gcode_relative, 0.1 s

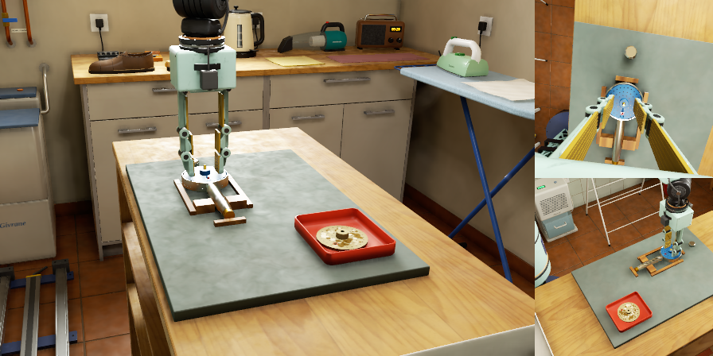R 620 -493 71, 0 0 -100, 0 -100 0, 50. Camera -480 -229 483, 87 -32 -37, -34 -94 2

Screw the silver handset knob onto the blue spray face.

G91 G1 X0.0 Y0.0 Z5.3
